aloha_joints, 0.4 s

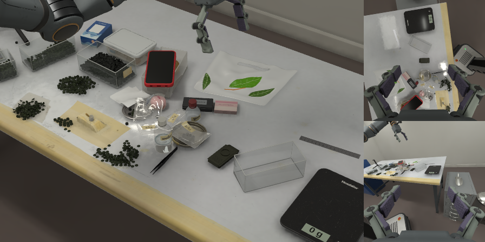R joints 4 43 62 124 -83 86, 484 -332 1018, 38 90 -20, 89 -41 -19, 106. L joints 35 38 75 53 -102 -57, 584 401 1108, 23 -30 -93, -79 -61 0, 106. Torso joints 868. Camera 345 -672 1836, 9 75 -66, 99 -15 -2
[0.619, 0.665, 1.308, 0.927, -1.778, -0.987, 1.00, 0.072, 0.746, 1.091, 2.172, -1.457, 1.505, 1.00, 0.868]

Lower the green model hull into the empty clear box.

[0.619, 0.663, 1.302, 0.924, -1.773, -0.991, 1.00, 0.078, 0.742, 1.077, 2.167, -1.463, 1.499, 1.00, 0.832]
